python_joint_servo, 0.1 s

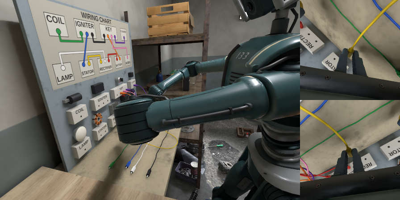R joints 80 33 -101 93 -133 57 -90, 588 -118 83, 57 9 -82, 18 96 22, 13. L joints 80 23 -107 88 39 -45 118, 591 27 67, 62 -26 -74, -25 83 -50, 13. Torso joints 462. Base. Camera 201 580 471, 37 -87 -32, -93 -37 -6
right.servo_j([1.397, 0.575, -1.756, 1.619, -2.319, 0.988, -1.563])
right.gripper.move(0.013)
left.servo_j([1.404, 0.398, -1.874, 1.530, 0.676, -0.782, 2.060])
left.gripper.move(0.013)
torso.move(0.462)
base.move(0.000, 0.000, 0.000)

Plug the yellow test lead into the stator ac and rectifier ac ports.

right.servo_j([1.381, 0.501, -1.758, 1.397, -2.179, 0.771, -1.853])
right.gripper.move(0.000)
left.servo_j([1.398, 0.348, -1.887, 1.347, 0.771, -0.540, 1.862])
left.gripper.move(0.000)
